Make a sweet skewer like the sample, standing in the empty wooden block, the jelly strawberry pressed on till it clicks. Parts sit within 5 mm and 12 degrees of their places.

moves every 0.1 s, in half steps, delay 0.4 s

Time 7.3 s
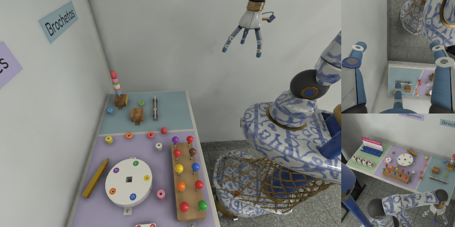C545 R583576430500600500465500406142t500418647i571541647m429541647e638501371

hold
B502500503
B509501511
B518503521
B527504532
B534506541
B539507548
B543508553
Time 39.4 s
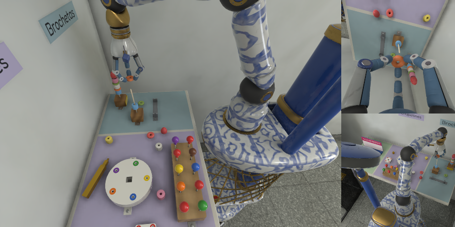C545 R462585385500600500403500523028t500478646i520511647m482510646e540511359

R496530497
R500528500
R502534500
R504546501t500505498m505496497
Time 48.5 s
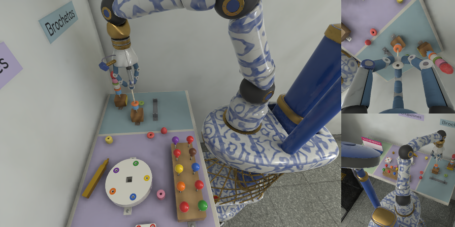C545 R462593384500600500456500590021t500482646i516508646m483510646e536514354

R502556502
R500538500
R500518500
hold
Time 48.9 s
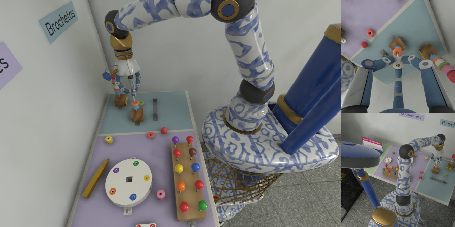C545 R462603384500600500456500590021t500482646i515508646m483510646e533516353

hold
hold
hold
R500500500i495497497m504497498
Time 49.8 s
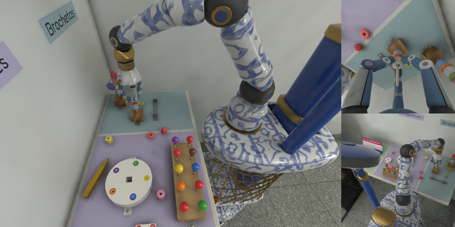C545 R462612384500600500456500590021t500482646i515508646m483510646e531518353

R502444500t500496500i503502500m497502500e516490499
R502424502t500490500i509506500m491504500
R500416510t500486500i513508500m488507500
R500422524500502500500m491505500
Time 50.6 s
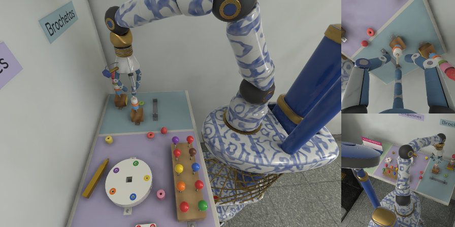C545 R462597385500600500456500590043t500471646i524514646m474515646e535515353

R503560569500510500500
R501584543500510502500
R501600520502510500500
R501606508502508500500e463532492
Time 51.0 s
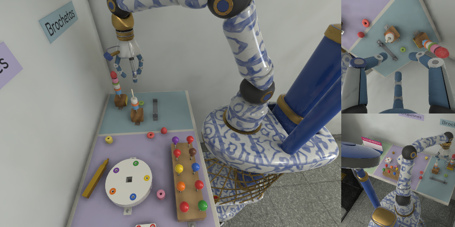C545 R463591399500600500460500592055t500465646i531518646m469518646e533515359

R500602500502508500500
R500590498502506502500
R500566500500504502500
R500540500
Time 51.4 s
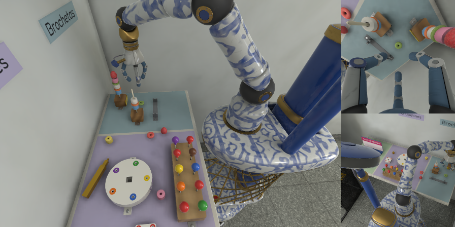C545 R463608410500600500467500594056t500464646i531518646m469518646e525521363

R500518500500502500500
hold
R500498500
hold
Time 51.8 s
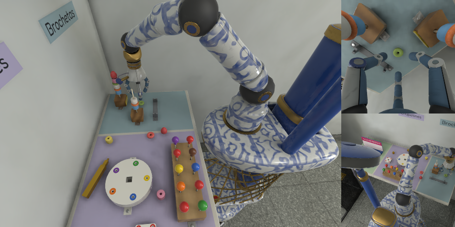C545 R463626410500600500471500596056t500464646i531518646m469518646e519527362

hold
hold
R500510500t500504500i496498500m503498500
R502522502
R501538504t500504500i496498500m504498500
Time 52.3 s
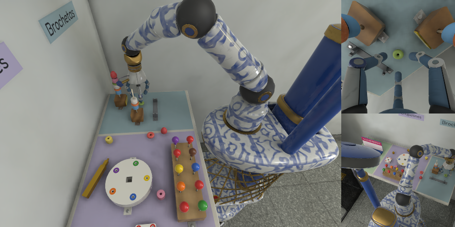C545 R463629410500600500472500596056t500464646i531518646m469518646e518528363

R501546504t500504500i496498500m503498500
R502542502t500504500i496498500m503498500
R502530500t500504500i496498500m503498500
R500516500t500504500i496498500m503498500
Rt500504500i496498500m503498500
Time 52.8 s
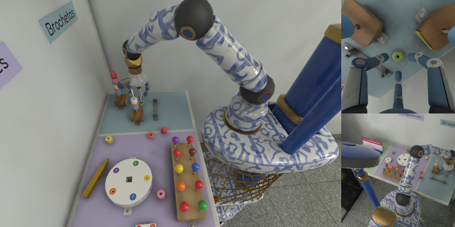C545 R463633410500600500472500596048t500468646i527516646m472517646e516530363

Rt500504500i496497500m503498500
Rt500504500i496497500m503498500
Rt500504500i496497500m503498500
Rt500504500i496498500m503498500
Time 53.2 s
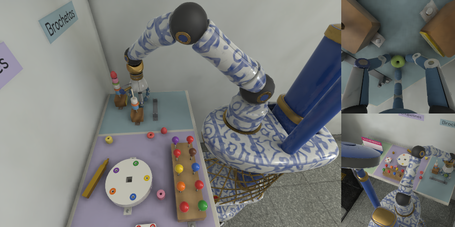C545 R464640411500600500472500596039t500473646i523514646m475514646e514532364

Rt500501499i498499499m501499499
Rt500504498i494496497m506497498
Ri493496496m507496497
R500498500t500505498i493496497
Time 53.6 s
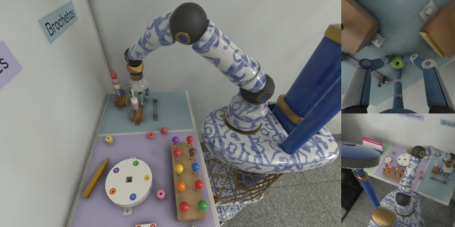C545 R463640411500600500472500596030t500478647i519511647m478512647e514532364

R500488500
R500472500i494497498
R502448500
R500426498
R501408496
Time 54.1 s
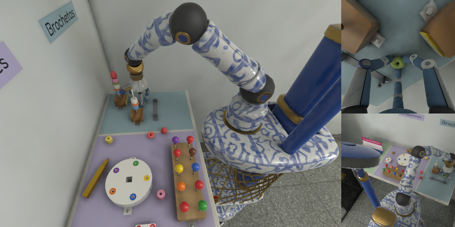C545 R464640411500600500472500596028t500478646i518510646m479512646e514532364

R499398492
R500394486e537466486
R501396480e535470485
R500398474e534474487
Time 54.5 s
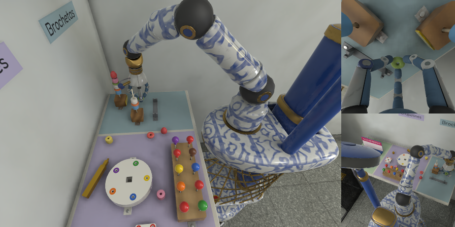C545 R464630410500600500472500596028t500478646i518510646m479512646e518528363

R497400467
R498410451
R498422437
R496446426
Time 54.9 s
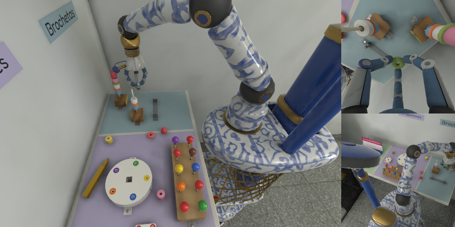C545 R464608408500600500472500596028t500478646i518510646m479512646e526520361

R496470426
R498488441
R498496461
R499500482
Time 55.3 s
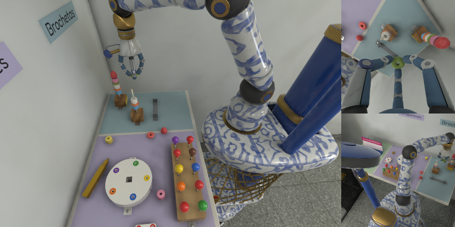C545 R463589398499600500472500596028t500478646i518510646m479512646e534515358

hold
hold
hold
R498510500
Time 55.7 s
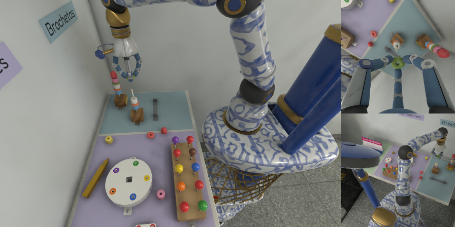C545 R463585385500600500472499596028t500478646i518510646m479512646e538513354

R498522498
R497536495
R497546493
R497542495
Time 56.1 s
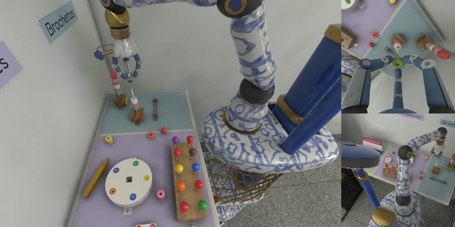C545 R462585385500600500472500596028t500478646i518510646m479512646e538513354

R498532498
R500526500i494496498
R500530502
R502542502
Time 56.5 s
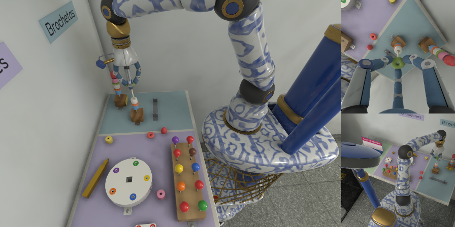C545 R462593384500600500472500596028t500478646i518510646m479512646e536515353

R502552502
R502544502e485510491
R500530502e489508492
R500514500e495504495
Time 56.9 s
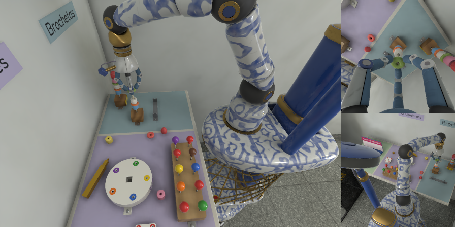C545 R462600384500600500472500596028t500478646i518510647m479512646e534516352

hold
hold
R500500500t500503499i496497498m505498498
Rt500501500i498499500m502499500
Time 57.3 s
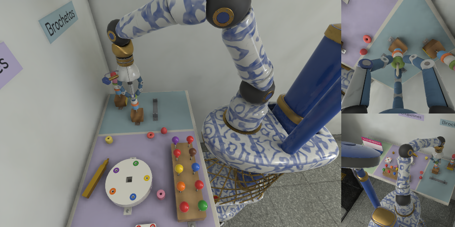C545 R462608384500600500472500596028t500478646i518510647m479512646e532518351

Rt500499500i501500500m499500500
Rt500499500i501501500m499501500
R500488500t500498500i501501500m498501500
R500470500t500498500i502501500m498501500
R502444500t500494500i506504500m495503500
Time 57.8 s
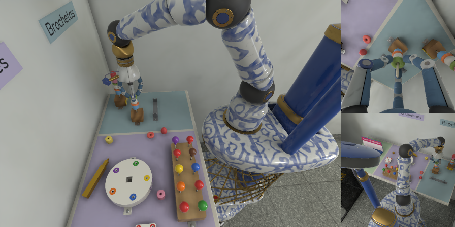C545 R462608384500600500472500596029t500478646i518510647m479512646e531518351

R504426499t500492500i509505499m494504500
R507432483500498500500m496503500
R514454464500496500500t500496500
R522490439500492498500i502501500
